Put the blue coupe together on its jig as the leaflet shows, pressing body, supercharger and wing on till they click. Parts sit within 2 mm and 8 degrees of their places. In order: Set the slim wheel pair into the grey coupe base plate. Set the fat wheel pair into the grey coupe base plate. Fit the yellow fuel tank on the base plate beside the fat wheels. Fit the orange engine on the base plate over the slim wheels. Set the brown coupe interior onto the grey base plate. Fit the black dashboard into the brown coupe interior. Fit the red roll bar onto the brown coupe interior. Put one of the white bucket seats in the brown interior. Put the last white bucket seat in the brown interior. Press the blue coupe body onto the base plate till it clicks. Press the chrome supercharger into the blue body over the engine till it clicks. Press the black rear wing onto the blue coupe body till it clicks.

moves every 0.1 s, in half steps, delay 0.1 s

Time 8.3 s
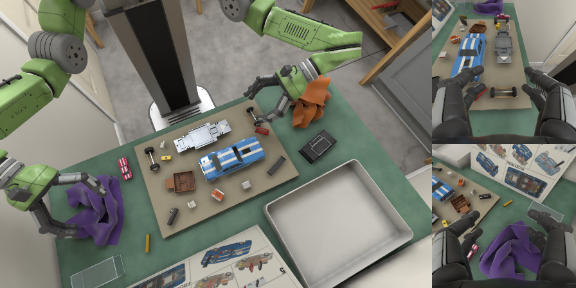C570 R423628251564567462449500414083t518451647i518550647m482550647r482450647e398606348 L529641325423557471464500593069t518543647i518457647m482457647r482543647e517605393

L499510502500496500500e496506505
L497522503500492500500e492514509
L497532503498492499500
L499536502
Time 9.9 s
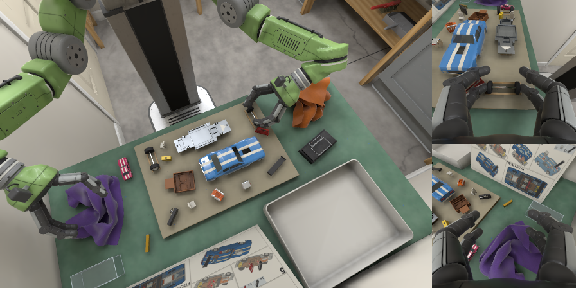C570 R423628251564567462449500414083t518451647i518550647m482550647r482450647e398607348 L529652325425557467460500592026t518523643i518481642m482463646r482537646e516612394

Lm500500501r500500501
hold
hold
Lm500503500r500497500
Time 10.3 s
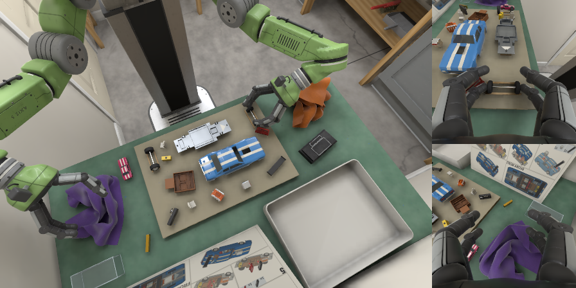C570 R423628251564567462449500414083t518451647i518550647m482550647r482450647e398607348 L529652325425557467460500592054t518535647i518466646m482462647r482539647e516612394

L499496502
L499480502
L494464499m500504499r500496499
L471454492
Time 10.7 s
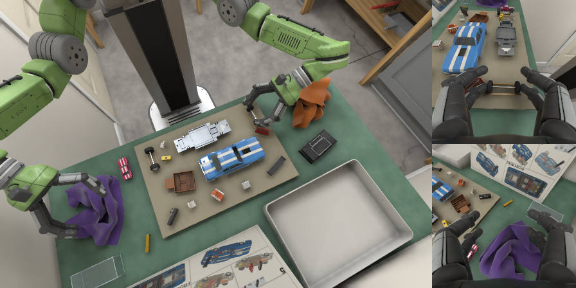C570 R423628251564567462449500414083t518451647i518550647m482550647r482450647e398607348 L529649325425557467460500592056t518536647i518464646m482462647r482538647e516611394

L447456481
L425470472m500504500r500496500
L411488468r500495500
L410498467m500505500
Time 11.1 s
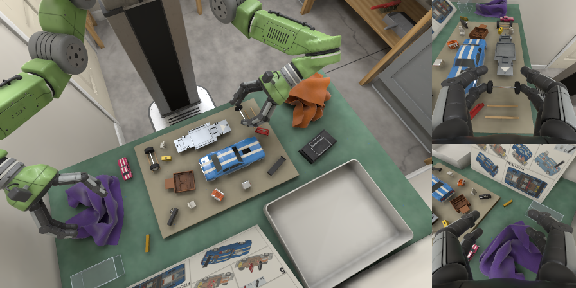C570 R423628251564567462449500414083t518451647i518550647m482550647r482450647e398607348 L516642320425558467460500592056t518536647i518464646m482462647r482538647e510609396

L418502469
L442510479499502502500
L467518490m500506499r500495499
L488514497r500494499
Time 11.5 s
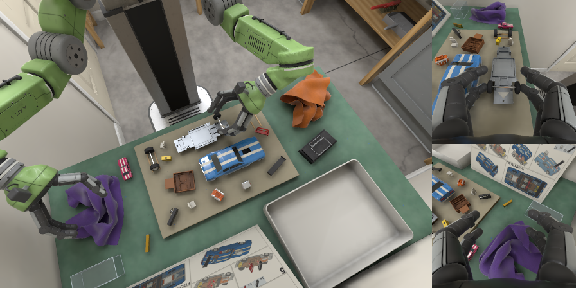C570 R423628251564567462449500414083t518451647i518550647m482550647r482450647e398607348 L500644314425558468461499592056t518536647i518464646m482462647r482538647e504613397

L497506501500498500500
hold
L499498502500500500500m500506499
L499498502
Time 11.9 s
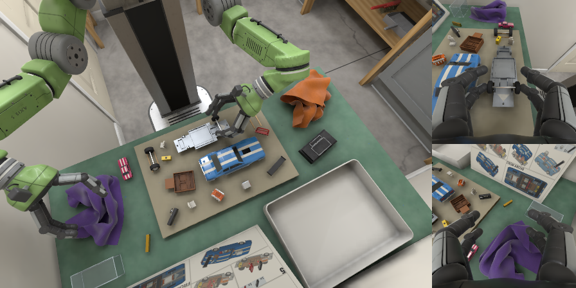C570 R423628251564567462449500414083t518451647i518550647m482550647r482450647e398607348 L500645314425558468460499592056t518536647i518464646m482462647r482538647e503614398

Lm500507499r500493499
hold
hold
L500510504498500499500
L500522504r500492500
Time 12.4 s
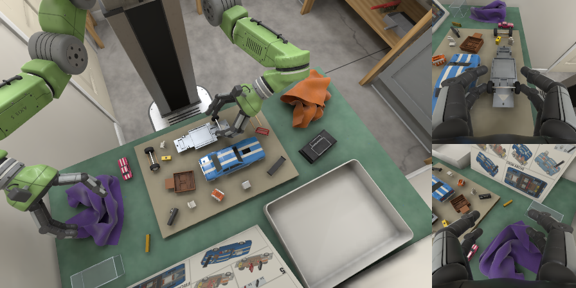C570 R423628251564567462449500414083t518451647i518550647m482550647r482450647e398607348 L499645314425558468460499592056t518536647i518464646m482462646r482538646e503614398

L499522502m500508500
L499518502
Lr500492499
hold
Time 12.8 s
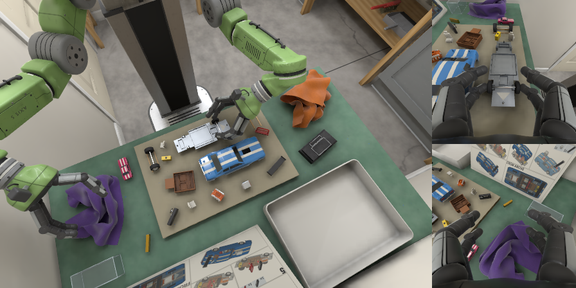C570 R423628251564567462449500414083t518451647i518550647m482550647r482450647e398607348 L499650314425558468461500592056t518536647i518464646m482462647r482537647e503615398

L499500502
Lm500509499
Lr500491498
hold
Lt500503500i500497500m500507499r500494499
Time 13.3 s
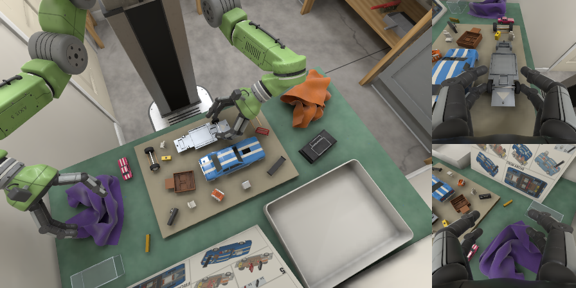C570 R423628251564567462449500414083t518451647i518550647m482550647r482450647e398607348 L499650314425558468460500592056t518536647i518464646m482462647r482537647e503615398

Lt500506500i500494500m500503499r500497499
Lt500505500r500498499
Lm500502499r500499499
Lm500501499r500499500
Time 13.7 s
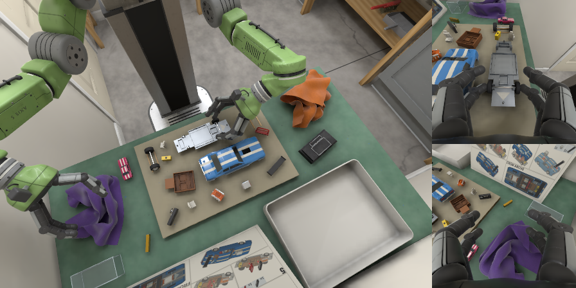C570 R423628251564567462449500414083t518451647i518550647m482550647r482450647e398607348 L499650314425558468460500592066t518541647i518459646m482462647r482538646e503615398

Lr500499500
Lm500500499r500500501
Lm500499500
Lr500501500
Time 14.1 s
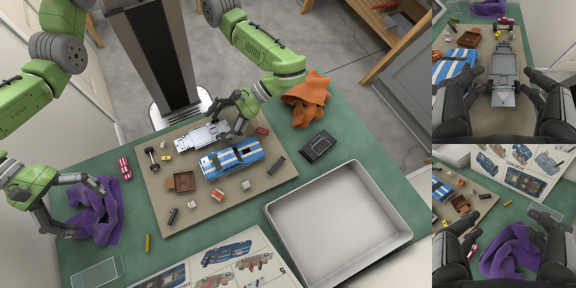C570 R423628251564567462449500414083t518451647i518550647m482550647r482450647e398607348 L499650314425558468460500592067t518541647i518459646m482461646r482539646e503615398

Lm500498501r500501500
Lm500498501r500502500
hold
Lm500499500
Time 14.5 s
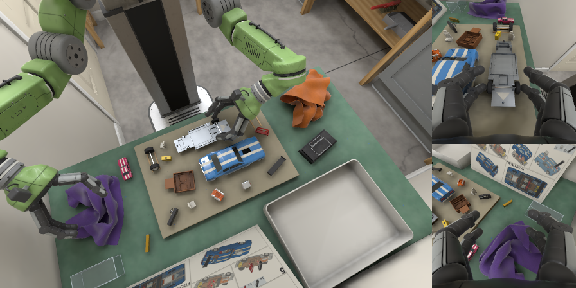C570 R423628251564567462449500414083t518451647i518550647m482550647r482450647e398607348 L499650314425558468460500592067t518541647i518459646m482459647r482540647e503615398

L501496503r500501500
L499478502
L494460499
L472450490
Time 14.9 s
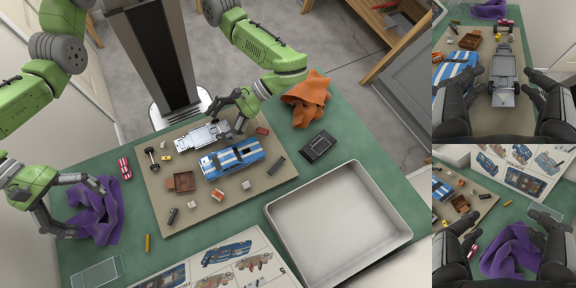C570 R423628251564567462449500414083t518451647i518550647m482550647r482450647e398607348 L499647314425558468460500592067t518542647i518458646m482458646r482541647e503615398

L445452476499500502500t500503500i500497500m500497500r500503500
L423470467t500504500i500496500m500496500r500504500
L410492461t500502500i500498500m500498500r500503500
L405504459499500502500t500503500i500496500m500496500r500504500
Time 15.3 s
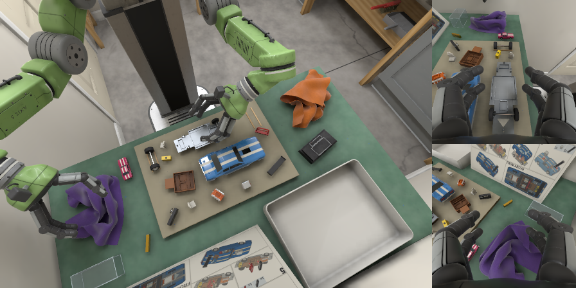C570 R423628251564567462449500414083t518451647i518550647m482550647r482450647e398607348 L486639308425557468460500592072t518544647i518456646m482456647r482544647e501613397

L405504459i500497500m500497500
R501498503 L405504459497498503500t500504500i500496500m500496500r500504500
L406504460r500502500
L408504460
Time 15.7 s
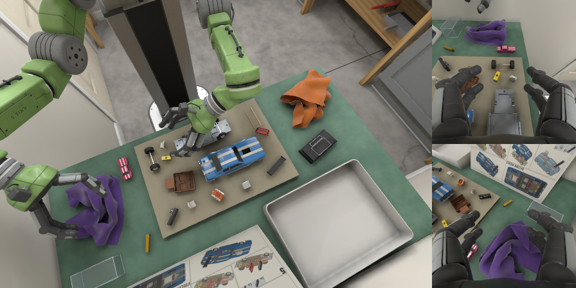C570 R423628251564567462449500414083t518451647i518550647m482550647r482450647e398607348 L465640298424556467460500592079t518548647i518452646m482452647r482548647e498614394

L414504463499500502500
L432504471
L454504480
L478504490
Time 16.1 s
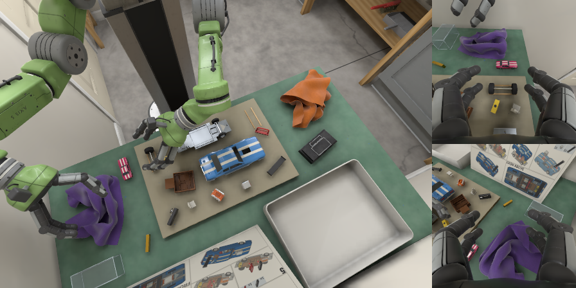C570 R423628251564567462449500414083t518451647i518550647m482550647r482450647e398607348 L448641290424556468461500592081t518549647i518452646m482452647r482548647e494614388

hold
L501498503
Le501510503
hold
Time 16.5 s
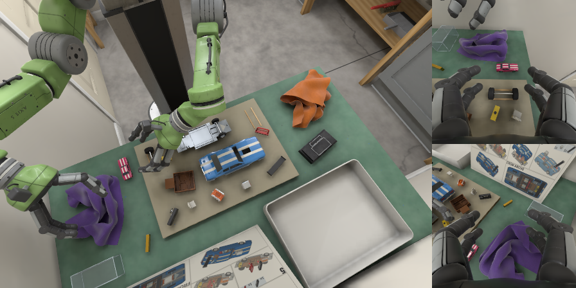C570 R423628251564567462449500414083t518451647i518550647m482550647r482450647e398607348 L447642289424556467460500592081t518549647i518452646m482452647r482548647e494614387

hold
hold
L501518503
L501536503
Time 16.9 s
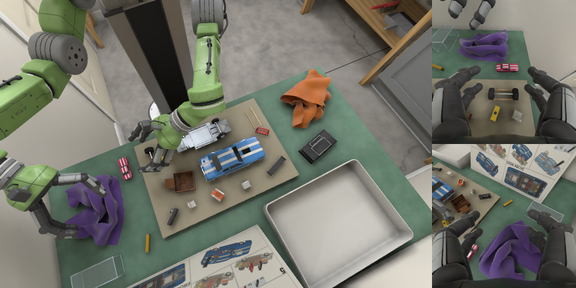C570 R423628251564567462449500414083t518451647i518550647m482550647r482450647e398607348 L447642289424555467460500592081t518549647i518452646m482452647r482548647e494615387

L501542503499498502500
L501540503
L501524503
hold
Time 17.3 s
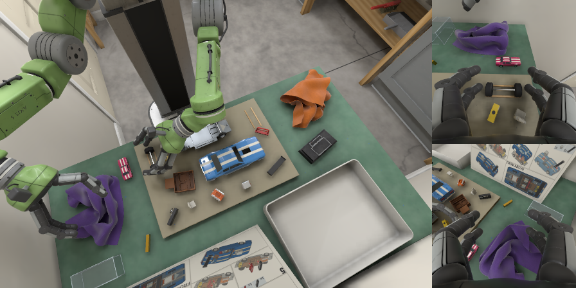C570 R423628251564567462449500414083t518451647i518550647m482550647r482450647e398607348 L447651289423555467460500592081t518549647i518452646m482452647r482548647e494617388

hold
Lt500496500i500503500m500503500r500497500
Lt500494500i500505500m500505500r500495500
Li500505500m500505500
Lt500497500i500505500m500505500r500495500
Lt500499500i500502500m500502500r500498500
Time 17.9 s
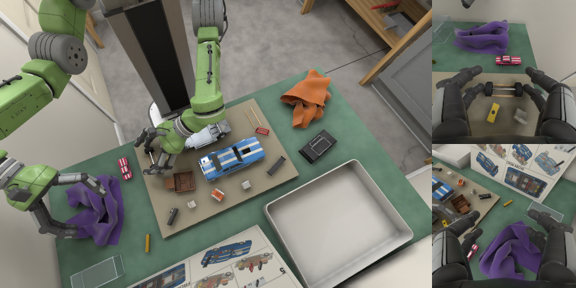C570 R423628251564567462449500414083t518451647i518550647m482550647r482450647e398607348 L447651289424555466460500592072t518544647i518455646m482455647r482544647e494617388

Lt500490499i500515499m500515499r500485499
Lt500479496i500530494m500530494r500470494
Lt500474494i500537490m500539489r500461489
Lt500508501i500489502m500501500r500499500
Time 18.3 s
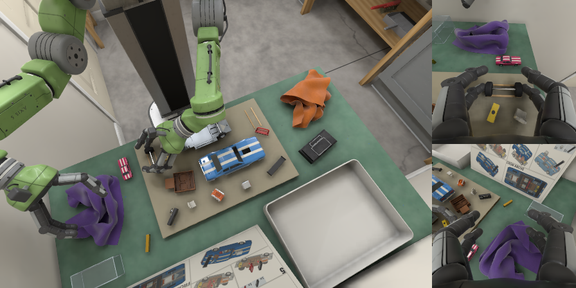C570 R423628251564567462449500414083t518451647i518550647m482550647r482450647e398607348 L447651289424555466460500592046t518532645i518471645m482459647r482541647e494617388

Li500476505
hold
Lr500498500
hold
